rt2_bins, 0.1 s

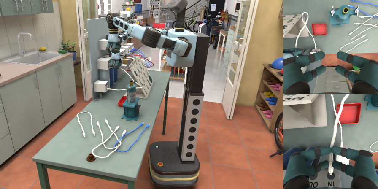R 512 -28 235, 0 0 -100, 28 96 0, 0, tips 19 -6 106, 19 8 109, -19 10 107, -19 -11 108. L 514 182 399, 1 0 -100, 30 95 0, 23, tips 19 20 109, 19 -19 109, -19 -19 109, -19 19 109. Base. Camera 415 1580 722, -6 -92 -40, -100 5 3

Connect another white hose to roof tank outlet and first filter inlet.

0 131 127 128 128 128 128 255 128 128 128 128 128 128 128 128 128 128 128 128 128 128 128 128 128 128 202 128 128 128 128 128 128 128 128 128 128 128 128 128 128 128
